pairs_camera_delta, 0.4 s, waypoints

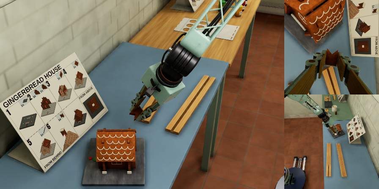R -13 63 1360, -41 51 75, -57 -79 23, 31. Base. Camera 993, -1 -81 -58

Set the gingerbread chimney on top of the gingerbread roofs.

position x=-16 y=+1 z=-36 rotation rx=+27.9 ry=-25.6 rz=-20.5 grip=-2 | base forward=+0 left=+0 turn_left=+0.0
